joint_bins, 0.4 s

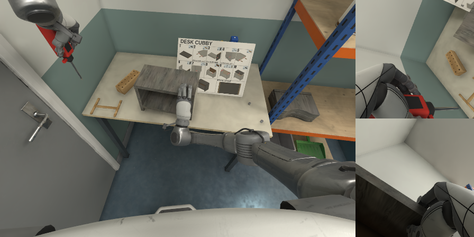R joints 38 13 -82 45 -79 -99 136, 680 -87 994, 96 -26 1, -1 0 100, 11, tips 17 42 131, 26 69 138, 12 69 139, -11 71 131. L joints 116 69 -114 106 -114 63 -136, 647 317 1255, 9 53 -85, -98 21 3, 35, tips 14 -24 134, 25 -76 136, 7 -76 135, -10 -75 131. Torso joints 887. Base. Head -5 56. Camera 127 -5 1574, 55 -5 -83, -9 -100 0

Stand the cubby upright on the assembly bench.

128 129 129 130 127 126 127 0 129 128 127 128 128 128 128 128 128 128 128 128 128 128 128 129 128 129 129 50 128 128 128 128 128 128 128 128 128 128 128 128 128 128 128 128 128 128
